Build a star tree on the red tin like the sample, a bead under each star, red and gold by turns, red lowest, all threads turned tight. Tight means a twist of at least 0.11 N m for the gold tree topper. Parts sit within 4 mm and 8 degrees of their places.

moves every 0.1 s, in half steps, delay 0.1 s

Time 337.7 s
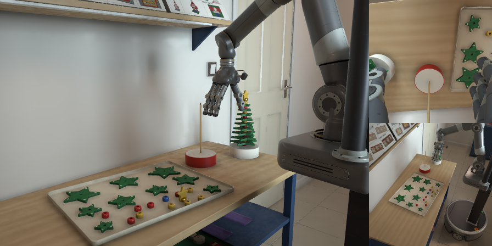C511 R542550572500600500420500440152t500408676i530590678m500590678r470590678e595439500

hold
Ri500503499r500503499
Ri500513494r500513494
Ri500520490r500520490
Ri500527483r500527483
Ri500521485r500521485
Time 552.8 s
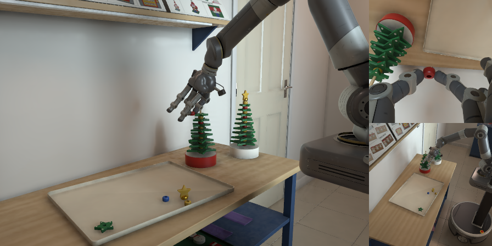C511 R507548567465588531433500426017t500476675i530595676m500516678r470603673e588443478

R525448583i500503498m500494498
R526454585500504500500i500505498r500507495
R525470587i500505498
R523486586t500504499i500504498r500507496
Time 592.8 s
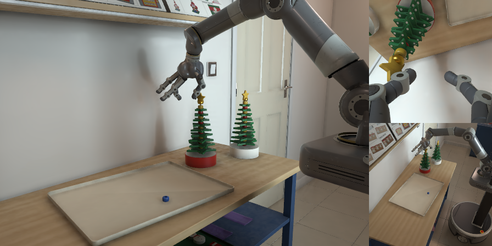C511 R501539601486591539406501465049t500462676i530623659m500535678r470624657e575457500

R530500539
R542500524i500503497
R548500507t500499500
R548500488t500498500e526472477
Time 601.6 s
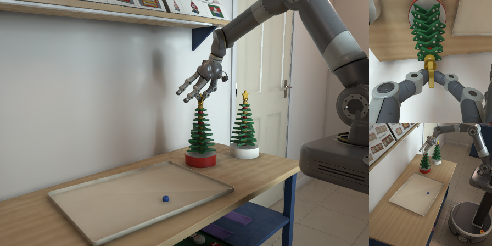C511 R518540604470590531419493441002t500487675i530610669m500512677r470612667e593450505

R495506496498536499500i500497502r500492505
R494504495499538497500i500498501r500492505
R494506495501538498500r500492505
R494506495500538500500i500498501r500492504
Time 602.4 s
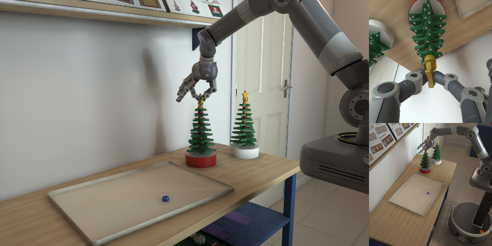C511 R517540604491590542401493492002t500486676i530603673m500512677r470596676e580452498

R495506497500526500500i500496502m500460475
R496506500i500496502
hold
Ri500497501
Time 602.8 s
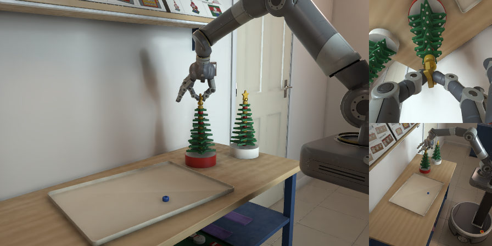C511 R517540603496590543400493505003t500486676i530599675m500512676r470594677e576455496

Rt500524488m500469483
R497502501t500508497i500501500m500488496
R497500501t500499500i500502499m500501500
R497500501t500498500m500502500
Rt500498500m500503500
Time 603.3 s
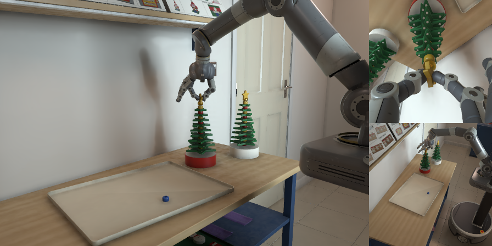C511 R516540603496590543400493506006t500483677i530598675m500513677r470594677e576455496

Rt500497499m500503500
R499500497t500487499i500513493m500513501r500515492
R499496484t500477498i500516490m500521501r500517491
R499490469t500481499i500516490m500516501r500517490
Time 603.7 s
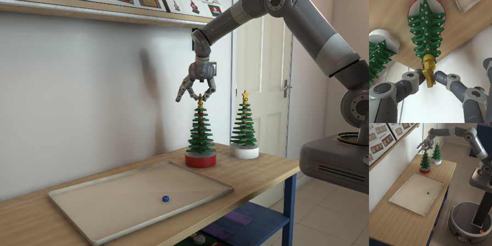C511 R516540603497590543400493507017t500478676i530601673m500519677r470598675e576455496

R498482453t500490500i500514489m500509500r500515489
R496476438t500498500i500510492r500513490
R496472425i500507494r500509492
R496472416m500501500r500505496
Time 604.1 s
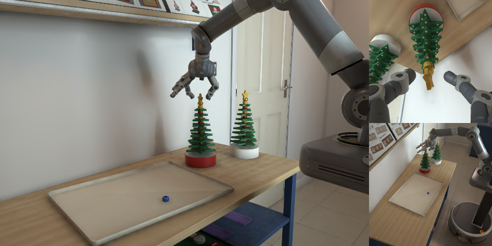C511 R515537593496590543400493507050t500461676i530620660m500535678r470620661e579450489

R495476413
R495480418i500501499
R496484429
R497486441
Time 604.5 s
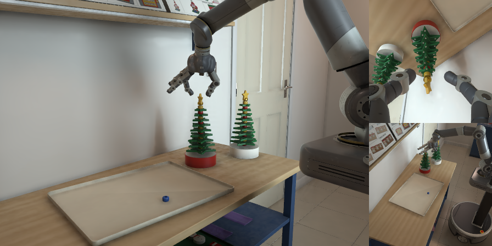C511 R514531575496590543401492507050t500462676i530624657m500535678r470625657e586444479

R497490454
R498492468
R499496484
R500500496
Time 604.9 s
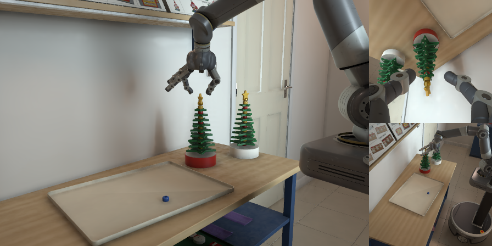C511 R514529564496590543400493507050t500462676i530624657m500535678r470625657e591441475

hold
hold
hold
hold
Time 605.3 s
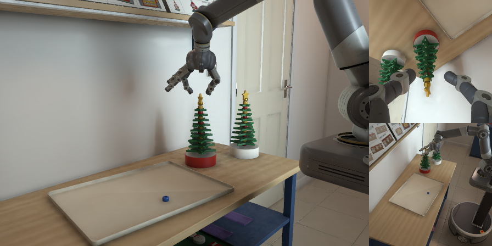C511 R513529563497590543400493507050t500462676i530624657m500535678r470625657e591441474

hold
hold
hold
hold
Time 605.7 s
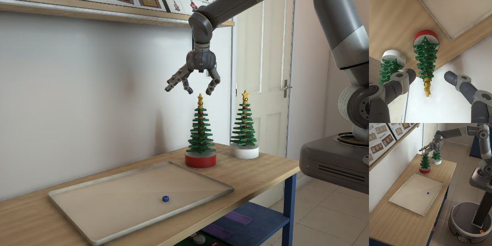C511 R513529563497590543400493507050t500462676i530624657m500535678r470625657e591441474

hold
hold
hold
hold
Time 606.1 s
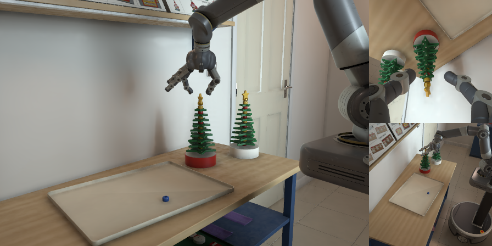C511 R513529563497590543400493507050t500462676i530624657m500535678r470625657e591441474

done
